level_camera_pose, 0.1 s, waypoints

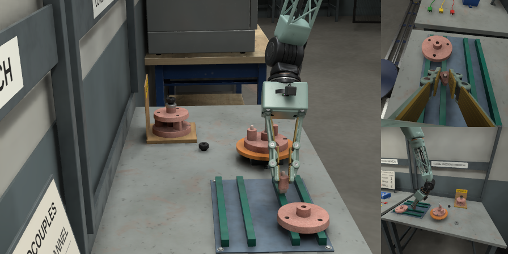R 229 604 1276, -7 79 -61, -100 -2 9, 23. Base. Camera 683, -1 35 94, 100 2 0
R557651569493579439400498509023 B500500500

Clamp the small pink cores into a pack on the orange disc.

R557649571499582443400495496014
